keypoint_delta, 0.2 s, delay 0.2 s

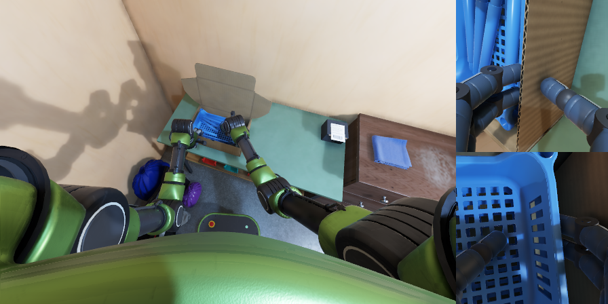R 49 827 536, 38 86 35, 91 -27 -32, 40, tips 0 -32 146, 12 25 147, -12 26 146. L -161 808 484, 21 77 60, -25 64 -73, 14, tips 0 16 146, 12 -14 146, -12 -14 146. Base. Camera 1661, 0 90 44, 100 0 0

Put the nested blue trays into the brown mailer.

R496482497520497489503495496t500506499i500497500m500498500 L501501500500497504498503497t500499499i500505500m500504500 B500500500
